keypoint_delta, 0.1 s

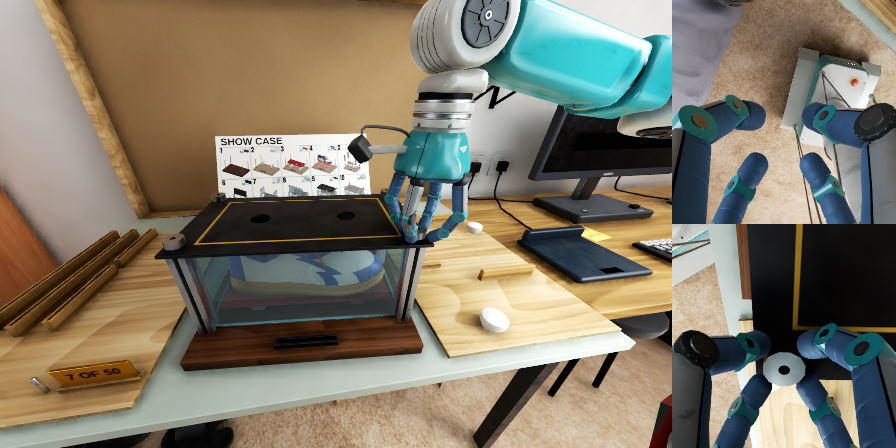R 113 155 270, 0 100 -1, 64 1 77, 27, tips 0 -20 123, 20 0 123, 0 21 123, -20 0 123. L -435 38 -23, 0 100 1, 1 -1 100, 34, tips 0 24 123, 24 0 123, 0 -24 123, -23 0 123. Base. Head -32 29. Camera 351, 0 48 88, 100 0 0

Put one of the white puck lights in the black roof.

R500485500495500496503500505t500496500i504500500m500503500r496500500 L500500500500500505500500496t500500500i500500500m500500500r500500500 B500500500 E501500
